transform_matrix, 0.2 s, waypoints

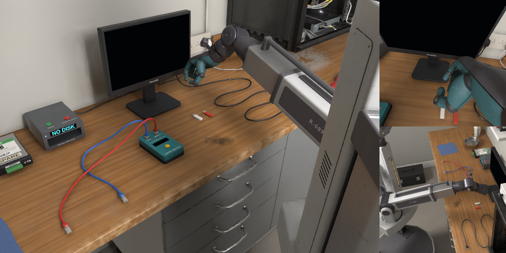R 549 489 132, -32 39 -86, 85 52 -8, 6, tips 17 30 104, 18 65 105, 6 36 87, -9 32 78, -18 32 71. Camera -504 400 636, 84 7 -54, 8 -100 0
matrix: -0.418 0.850 -0.320 0.549 0.759 0.521 0.392 0.489 0.500 -0.079 -0.863 0.132; gripper: 0.006; thumb: 0.017 0.030 0.104; index: 0.018 0.065 0.105; middle: 0.006 0.036 0.087; ring: -0.009 0.032 0.078; little: -0.018 0.032 0.071

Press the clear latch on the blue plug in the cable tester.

matrix: -0.526 0.803 -0.281 0.509 0.761 0.592 0.266 0.529 0.379 -0.074 -0.922 0.123; thumb: 0.017 0.029 0.104; index: 0.017 0.066 0.105; middle: 0.006 0.037 0.087; little: -0.017 0.032 0.071
